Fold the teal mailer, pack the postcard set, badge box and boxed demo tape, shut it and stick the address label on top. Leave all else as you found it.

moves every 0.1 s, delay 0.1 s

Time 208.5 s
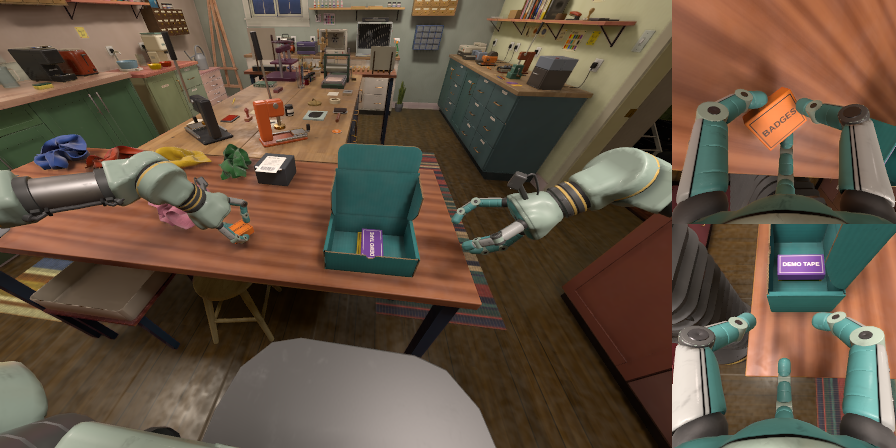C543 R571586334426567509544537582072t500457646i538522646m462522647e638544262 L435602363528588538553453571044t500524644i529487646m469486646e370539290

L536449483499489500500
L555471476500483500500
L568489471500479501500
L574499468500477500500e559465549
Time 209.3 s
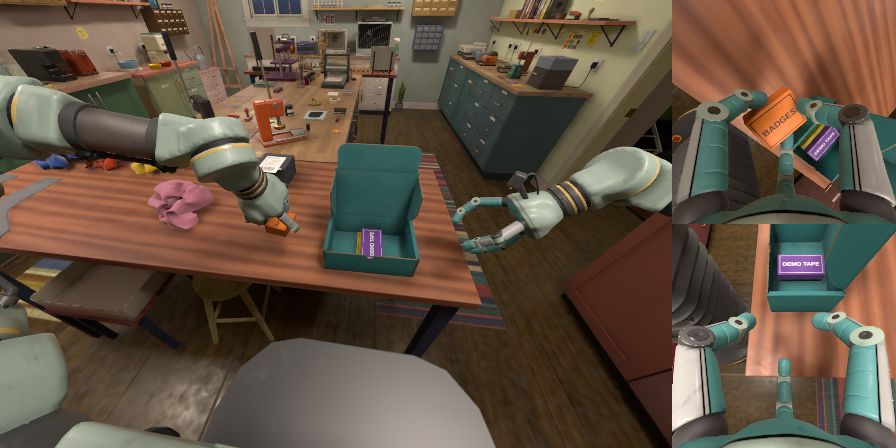C543 R571586334426567509544537582072t500457646i538522646m462522647e638544262 L472584347510588546521453586044t500524644i529487646m469486646e399516311

L574505484500493499500
L573505487
L571506492
L568506499
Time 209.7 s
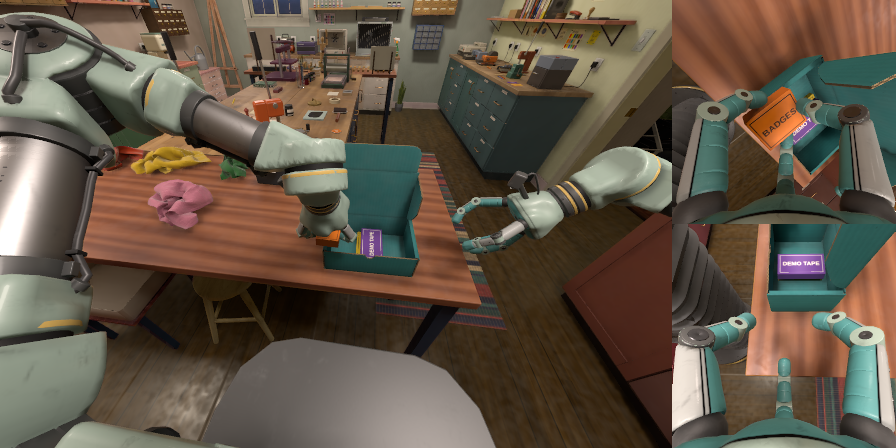C543 R571585334426567509544537582072t500457646i538522646m462522647e638544262 L500586341505588547511453588044t500524644i529487646m469486646e431511322

L556507512
L537507529
L518516534
L505530525
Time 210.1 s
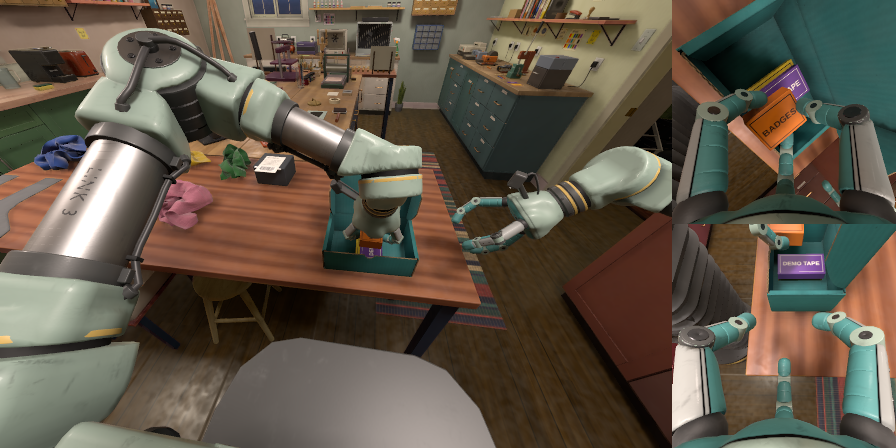C543 R571585334426567509544537582072t500457646i538522646m462522647e637544263 L521589345505588546511453588044t500524644i529487646m469486646e452515326

L500536510
L499529502
L499515498
L499505498
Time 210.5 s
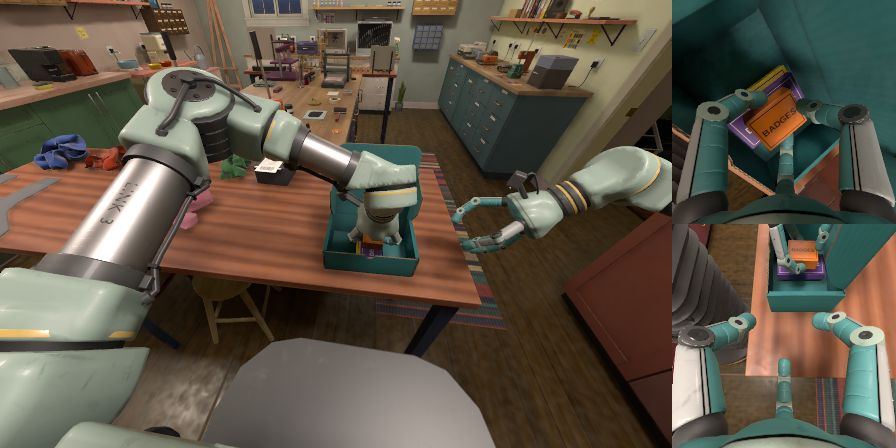C543 R571585334426567509544537582072t500457646i538522646m462522647e638544262 L524600351505588546511453588044t500524644i529487646m469486646e454524329

hold
hold
hold
hold
hold
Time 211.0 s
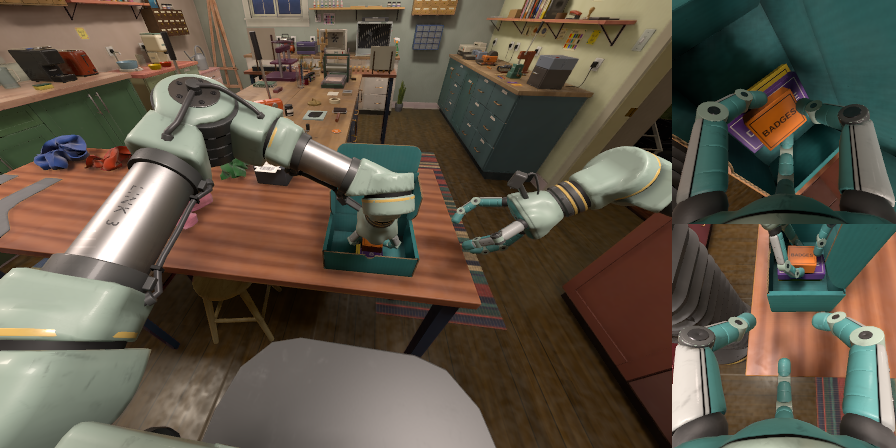C543 R571585334426567509544537582072t500457646i538522646m462522647e637544262 L524602351506588547511453588044t500524644i529487646m469487646e454525329

L498499499
L497499499
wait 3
Rt500495500i504502500m496502500 Lm512503497
Lt500504501i493500498m508501498
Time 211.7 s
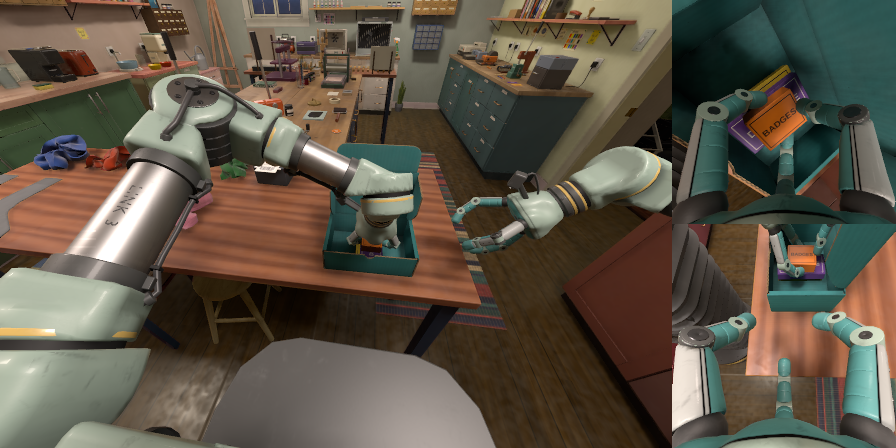C543 R571585334426567509544537582072t500457646i538522646m462522647e637544262 L523602351506588547511453588044t500524644i529487646m469487646e454525329

L499499499t500512502i501496500m500496500
Lt500517503i506493501m495493501
Li506492501m494493501
Li506493501m494492501
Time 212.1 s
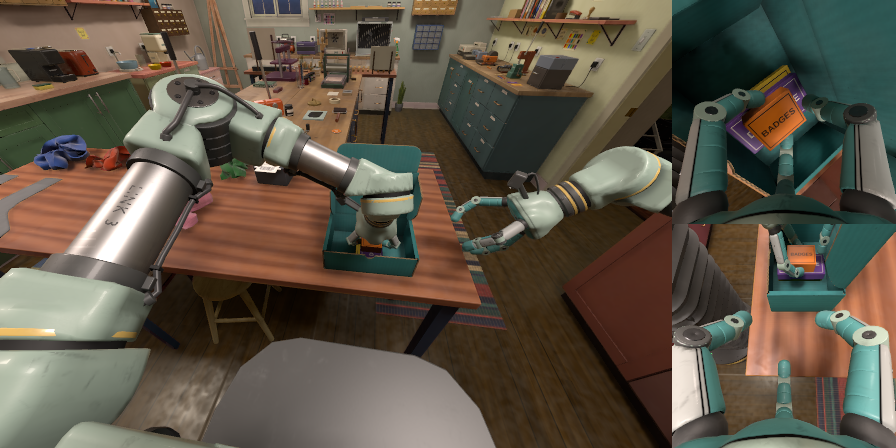C543 R571585334426567509544537582080t500452646i541524646m459524647e637544262 L523602351506588547511453588058t500537647i533483646m467485646e454525329

Li503497500
Li501499500m499498500
Lm501500500
Li499501500m501501500
L499498499
hold
L499496499
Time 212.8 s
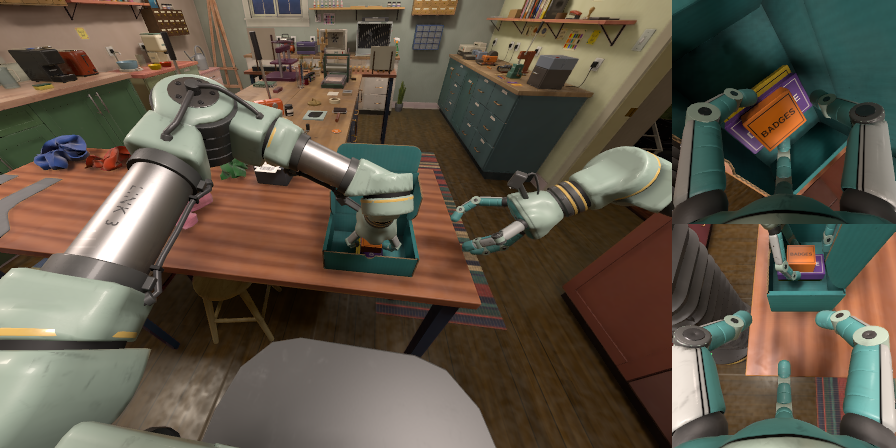C543 R571585334426567509544537582080t500452646i541524646m459524647e637544262 L523602351505588547511453588068t500541647i536479647m463479647e454525329

L499492499
L499485499
L497467496e496477492
L493452489500501500500
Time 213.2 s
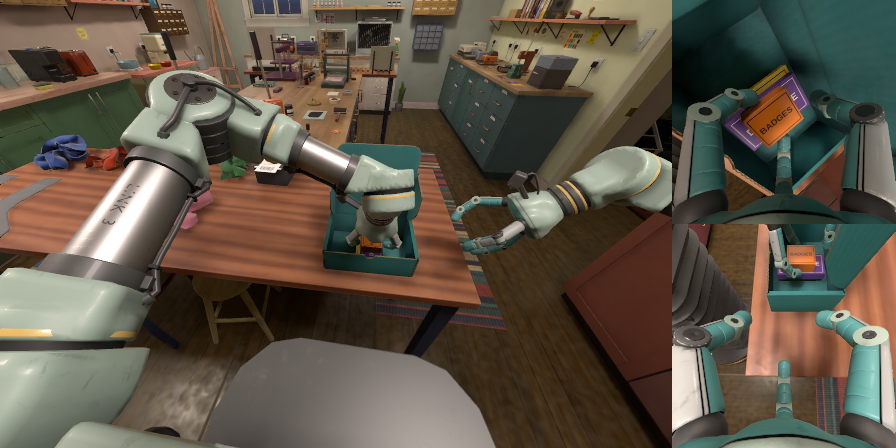C543 R571585334426567509544537582080t500452646i541524646m459524647e637544262 L523599351506588547511453588068t500541647i536479647m463479647e454523329

L482455474502505501500
L471471461504512501500
L467487464509523502500
R496497500499502500500 L469494477513534503500
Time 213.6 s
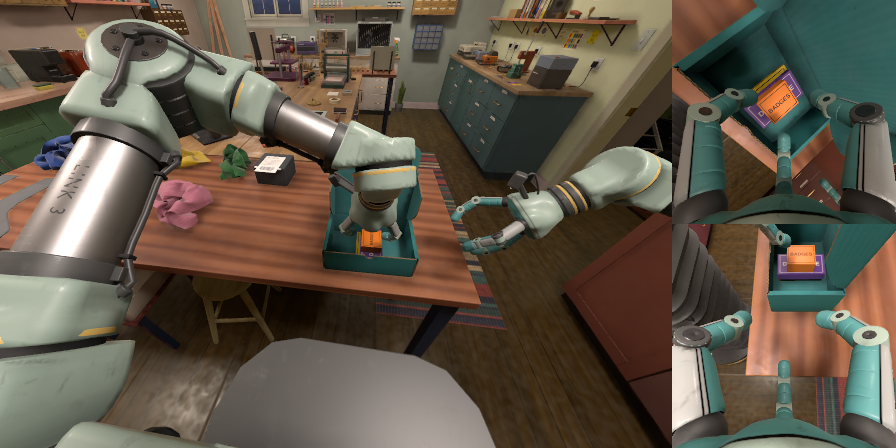C543 R571585334426567509544537582080t500452646i541524646m459524647e637544262 L516585342509587549520450584068t500541647i536479647m463479647e443510323

R488488501493514502500e501494496 L473498490515540504500
R479478502486528505500e502486491 L477498496515540503500
R474472502483536507500 L480498498514538503500
R473472501483537508500 L482497499513535503500
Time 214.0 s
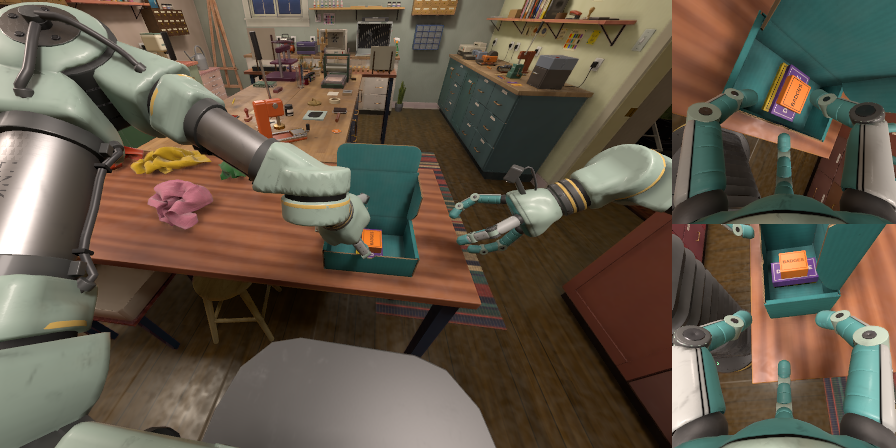C543 R567582335427566515555545571080t500452646i542524646m459524647e638541261 L509584338529579555553439559068t500541647i536479647m463479647e429510321

R474473501483536508500 L483497500512534503500e449513487
R475474501483535508500 L484498500512532503500e451513485
R475474502484534507500 L484498500512531502500e454512482
R475475502484533507500 L484498500511531502500
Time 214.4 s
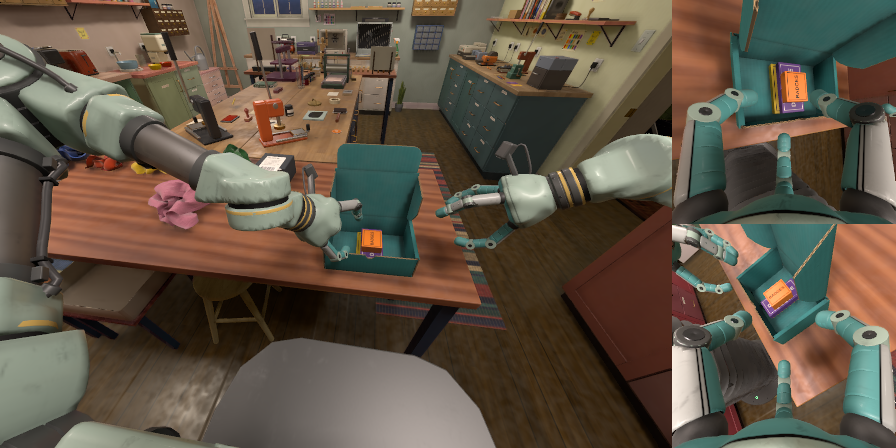C543 R558573337432565534573562529080t500452646i542524646m459524647e638535258 L503583338549572549574435520068t500541647i536479647m463479647e410514317

R475474502484533507500 L485497501511531502500
R475475502484533507500 L485497501511531503500
R480479501487528506500 L488497500510526502500e485489482
R487485500491519504500 L492497500507518501500
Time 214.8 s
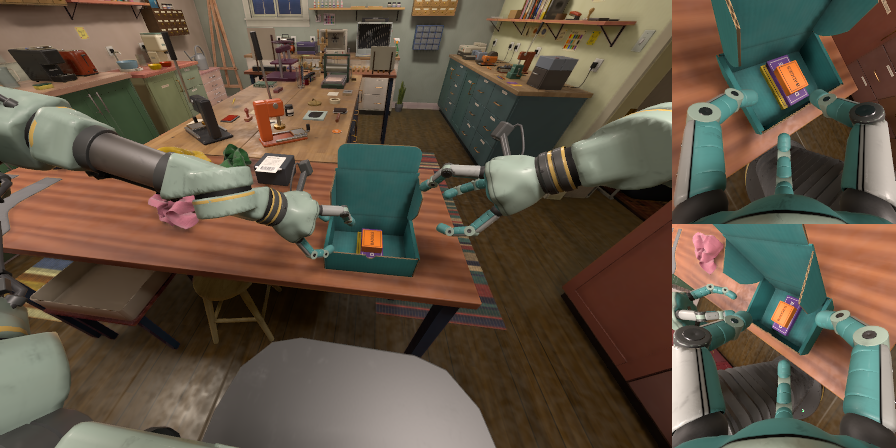C543 R550564338443567547570570485080t500452646i542524646m459524647e633522261 L499582338564567537576438481068t500541647i536479647m463479647e396516309

R493491500494512502500 L496498500504511500500
R495493500496509502500 L498499499503508501500
R495494500497508502500 L498499499503507501500
R494494499497507502500 L497499499503507501500
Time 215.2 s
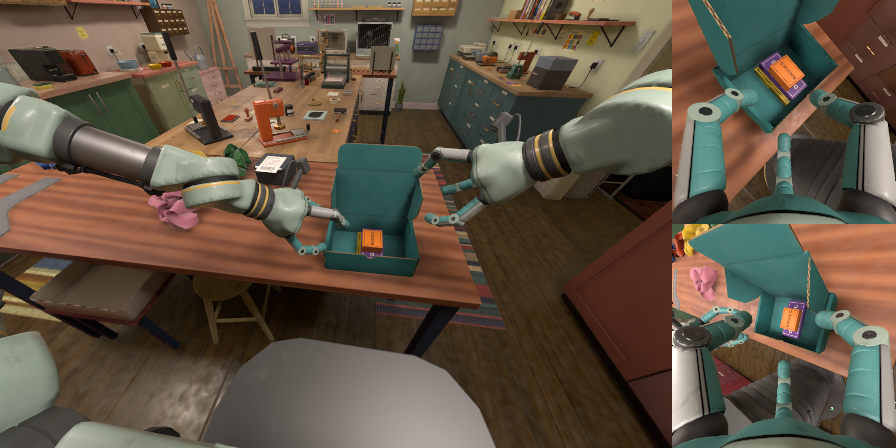C543 R546560339450570551563570465080t500452646i542524646m459524647e629514263 L496582338570565529571440463068t500541647i536479647m463479647e394512305

R494493499497507501500e491487504 L497499499502507501500
R493493499496507501500 L496498499502507501500e512481496
R494493500496508501500 L496498499502507501500e507488497
R494494500496508502500 L497499499503507500500e501497499
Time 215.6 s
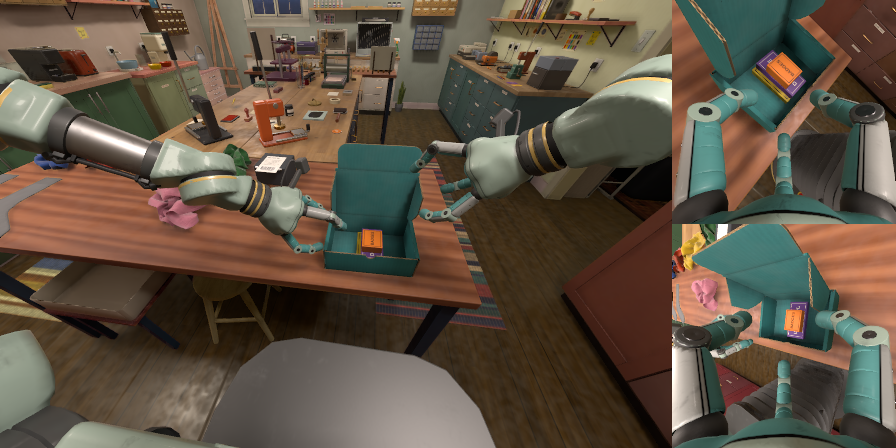C543 R544558339454571553558569457080t500452646i542524646m459524647e626510264 L495582338571566524568443455068t500541647i536479647m463479647e397506303

R494493500497508502500 L498499500503507500500
R494493500497507502500 L498499500503507500500
R492491500495510502500 L496499499504510501500e473545506
R488488500493515503500 L493499498506515501500e472551505
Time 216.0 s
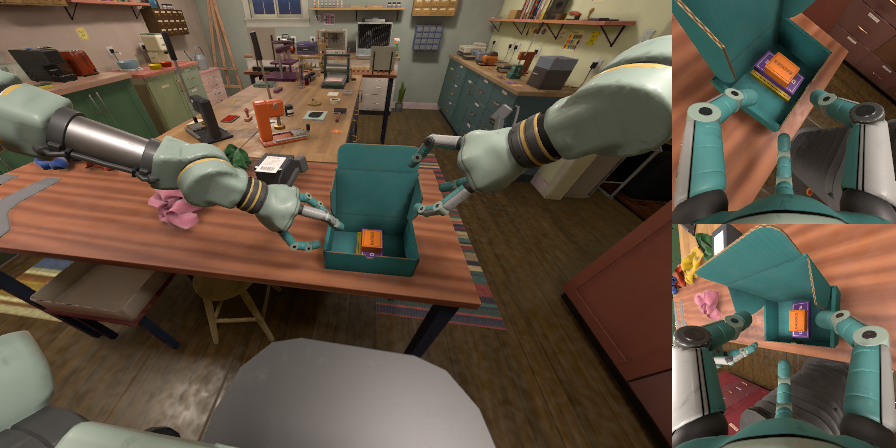C543 R542556339457573554551569448080t500452646i542524646m459524647e623506265 L494582339573565520564444447068t500541647i536479647m463479647e394509303

R484484501491520503500 L490498499507519502500e474553504
R483482501490522504500 L489497499508521501500e481546503
R481480502488525505500 L489497500509524502500e488543505
R478476503485531506500 L488497500512530502500e494543508
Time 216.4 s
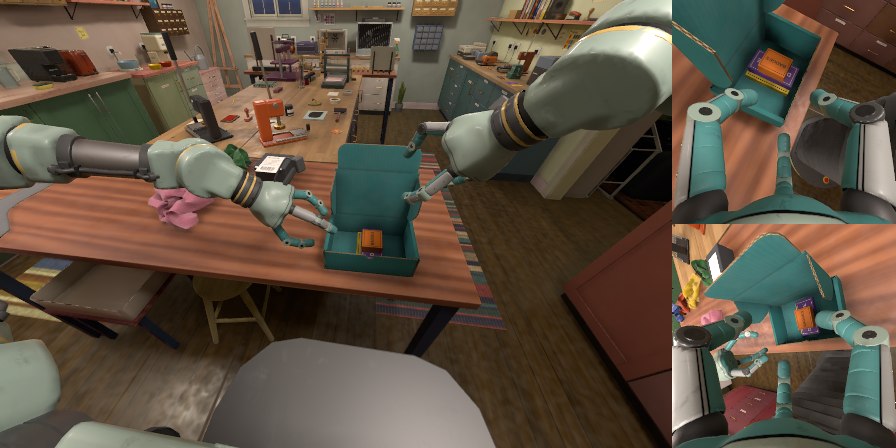C543 R537550340468578554532563429080t500452646i542524646m459524647e612495269 L491581339575565508550451428068t500541647i536479647m463479647e384530304

R476474503484533507500 L488497501512532502500e499538510
R482481502489523505500 L491497500509523501500e502524508
Le503509505
hold
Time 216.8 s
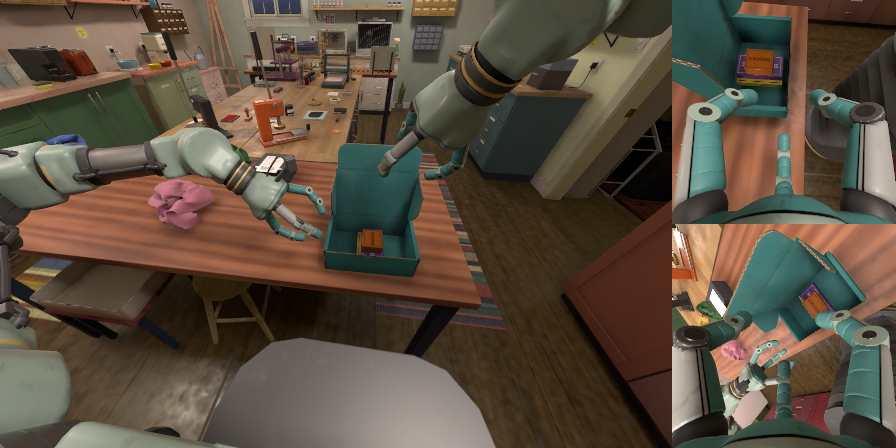C543 R530543341480584550501551414080t500452646i542524646m459524647e600487271 L487581339574567492525462411068t500541647i536479647m463479647e384540306

hold
hold
hold
hold
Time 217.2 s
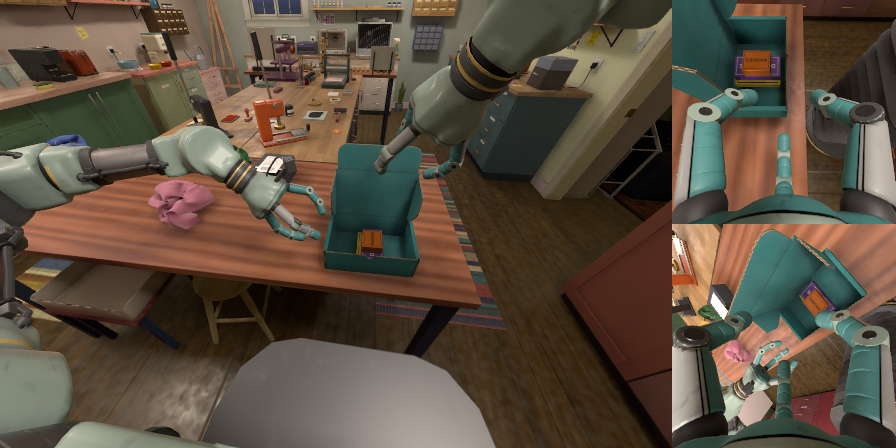C543 R530543341480585550500551414080t500452646i542524646m459524647e599487272 L487581338574567491523463410068t500541647i536479647m463479647e383540307

hold
hold
L501499499
hold
hold
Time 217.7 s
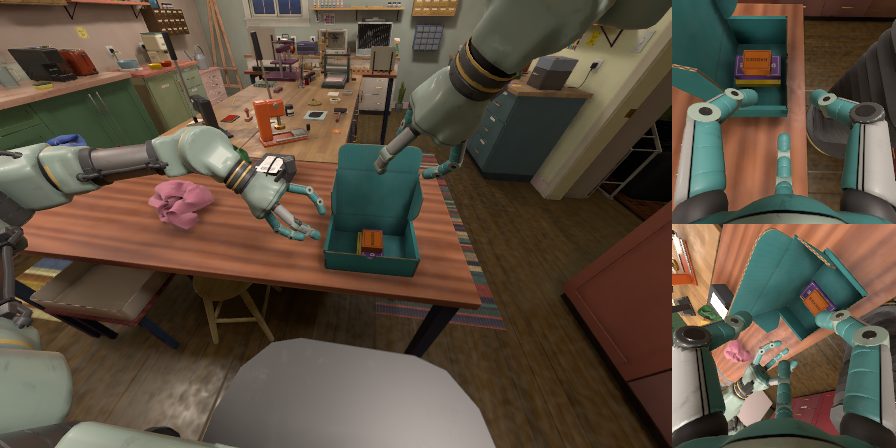C543 R530543342480585550500551414080t500452646i542524646m459524647e599487272 L487581339574567491523463410068t500541647i536479647m463479647e383540307

R489491521500501500500 L503507501t500494500i495503500m505503500
R478484545 L505514504t500487500i489506500m511506500
R474482563 L506520506t500487500i489506500m511506500
R480485567 L506522508t500487500i489506500m511506500
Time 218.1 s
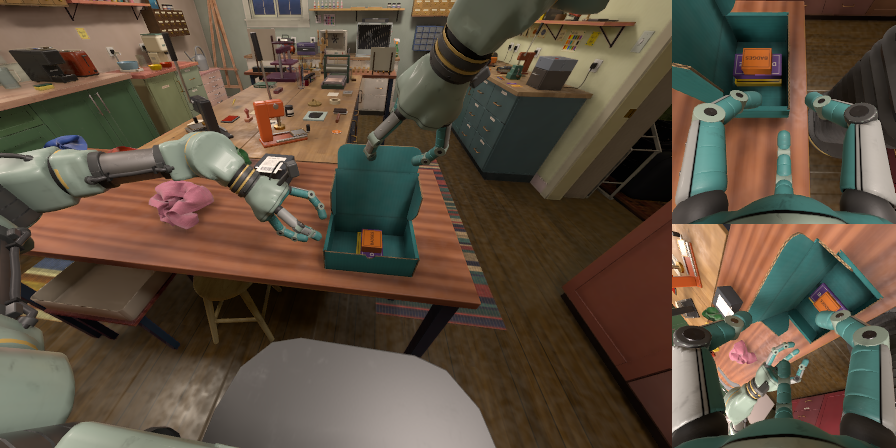C543 R525540352481585549499550414080t500452646i542524646m459524647e593487277 L488584340574567491523463410052t500533647i530483647m470482647e384541308

R493491566 L507521506t500488500i489507500m511507500
R502498560 L508520505t500494500i493504500m510506500
R507513541 L507518502t500495499i494503499m505503499
R505524517 L505517500t500496499i496502499m503502499
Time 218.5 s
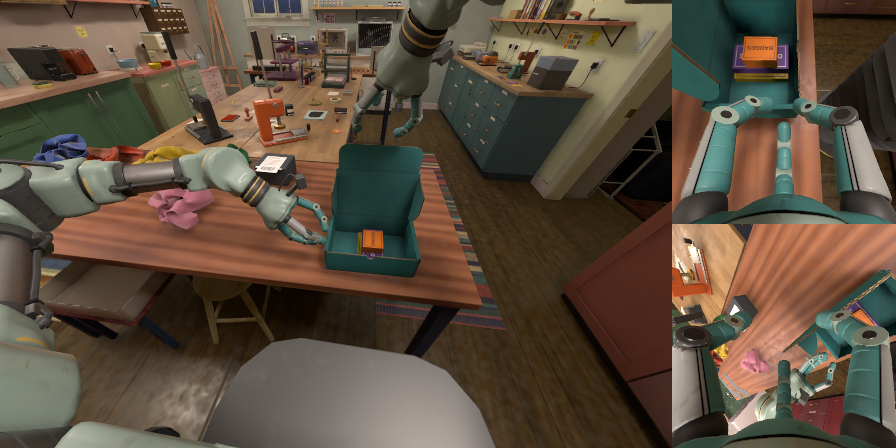C543 R523538375481585549499550413080t500452646i542524646m459524647e580492290 L491593342574567491523463410026t500520647i519489647m482490647e387545310

R501521488501500500500 L504517498t500492497i492505496m507504496
R497509466 L504516497t500498499i498502499m503501499
R495499454500499499500e513484479 L503510497t500502501i500500501m500500501
R494499450499499498500 Li502498502
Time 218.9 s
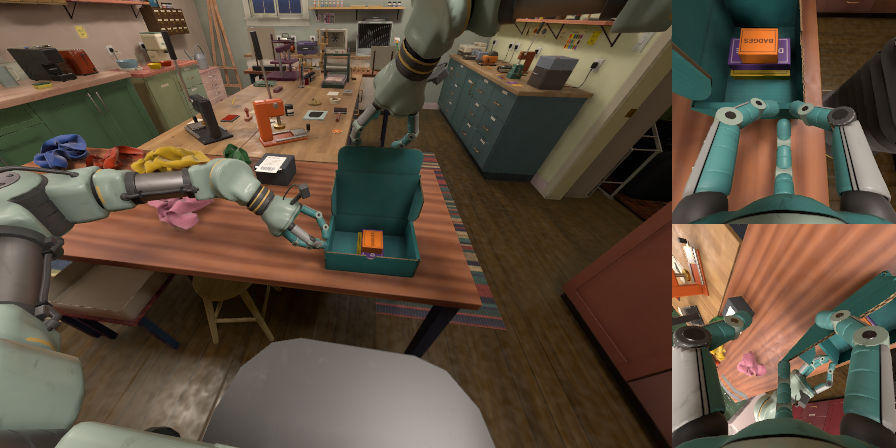C543 R522544371481585549500550414080t500452646i542523646m458524647e582495292 L492597343574566492523463410015t500516645i513493645m486492645e388548312

R493509448499500493500 Lt500501501i499500500m501501500
R492518445500501488500 L502510498t500496499i494502498m507504497
R491527447500503486500i499502500 Lt500494498i492503496m509505495
R492531455498506486500 Lt500495499i494503498m506504497
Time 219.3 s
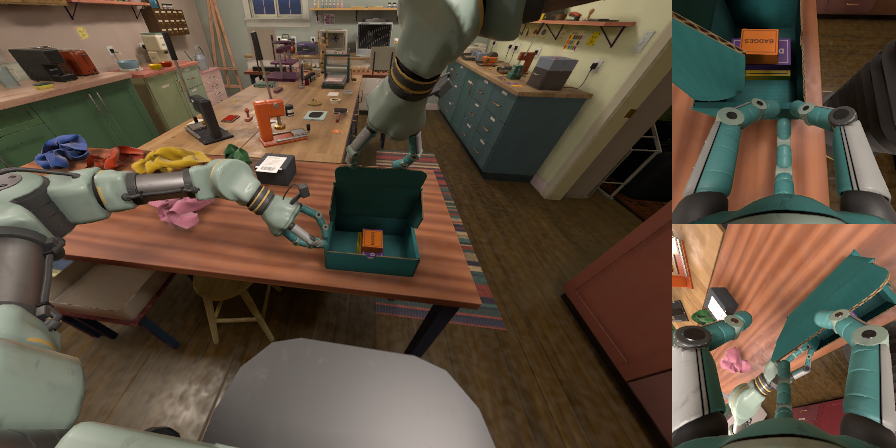C543 R519548352489586550505550414080t500452646i542522646m458524647e583486283 L492597343575566491523463410013t500516645i512494645m489493645e388549312

R495535467497507489500i500503501 Lt500496499i496501498m502501499
R497538478496506491500 Lt500504503i507496504m492496504
R499541488494504493500m500498500 Li508495504m492495504
R500541496492503494500i500505500m501497500e478512520 Lt500505503
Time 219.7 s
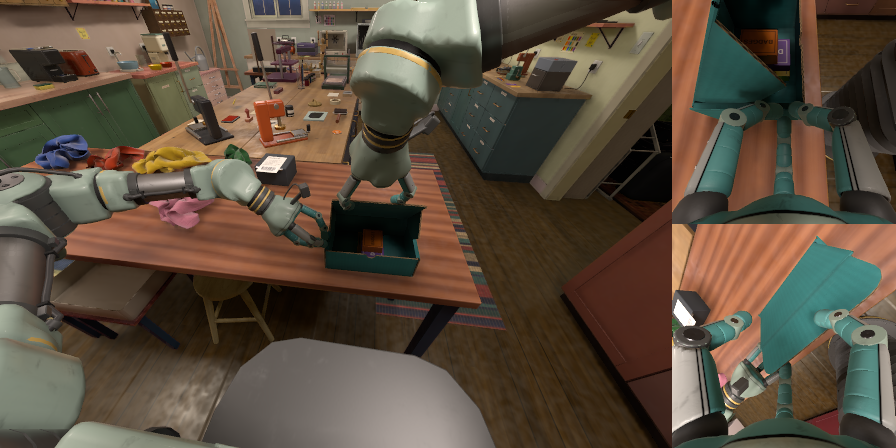C543 R517561341505588547506547412081t500452646i542522647m458527647e573482283 L492597344575566491523463410011t500515645i510494644m489494645e388549313

R501538502490503495500m501496500 Li506496502
R502535507487504497500i500506500 Lt500504502i505496502
R503531512481509499500i500508500m502493500 Lt500503503i506496503
R505526516476513503500i500509501m503492500 Lt500504503
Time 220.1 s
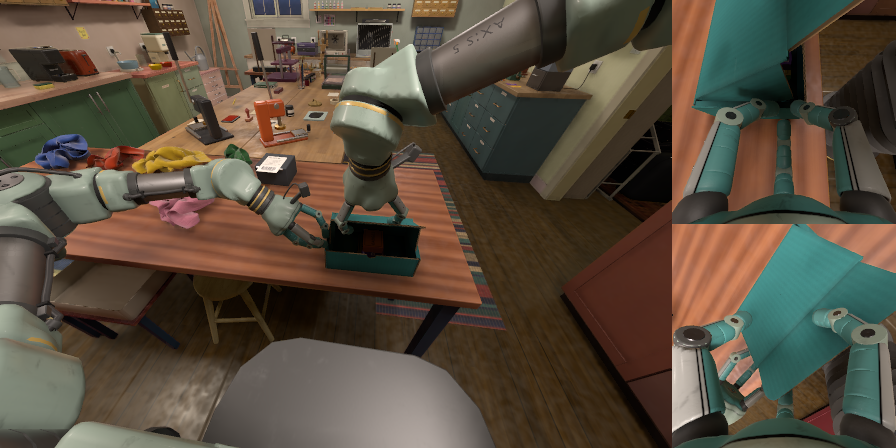C543 R518575341513593534506533406082t500452646i542519646m457529646e566487290 L492597344575566492523463410018t500517646i513492645m485491646e389549313

R506522516472514510500m503491500 Li506497503
R507520512474513516500i499510501m503490501 Li506497503
R505519504488509514500m504489501 Lt500505503
R504519497504507507500i498511500m503485501 Li501499500
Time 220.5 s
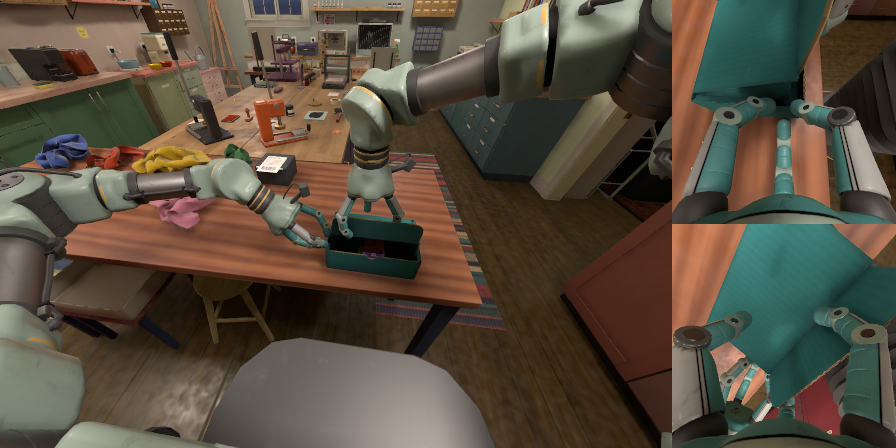C543 R519584343503600500492500400084t500452646i543522647m458533646e570502302 L492597344575566492523462410022t500517646i519490648m485491646e389549312

R502519493514504502500i498511500m503483501 Li498500499
R501519493516504500500i497511499m503481500 Li497500499
R502517494513504501500m503480500 Li497501499
R502513494510504502500i497512499m503480499
